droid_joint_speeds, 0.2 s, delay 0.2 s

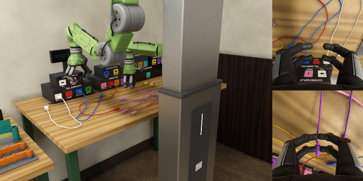R joints -14 -20 40 72 37 -112 -75, 411 -113 46, 0 1 -100, -58 81 1, 0, tips 18 -6 130, 18 7 131, -18 10 127, -18 -11 127. L joints 1 -14 39 85 55 -142 -36, 442 206 145, 0 0 -100, 0 100 0, 24, tips 18 20 131, 18 -20 130, -18 -20 130, -18 20 131. Torso joints 841. Base. Camera -659 762 477, 72 -62 -31, -66 -75 -2

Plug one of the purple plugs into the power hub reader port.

[0.40, 0.59, -0.20, -0.57, -0.12, 0.24, 0.57, 1.00, 0.000, 0.000, 0.000, 0.000, 0.000, 0.000, 0.000, 0.000, 0.000, 0.000, 0.000, 0.000, 0.00, -0.01, 0.00, 0.01, 0.00, 0.00, 0.00, 0.81, 0.000, 0.000, 0.000, 0.000, 0.000, 0.000, 0.000, 0.000, 0.000, 0.000, 0.000, 0.000, 0.000, 0.000, 0.000, 0.00]
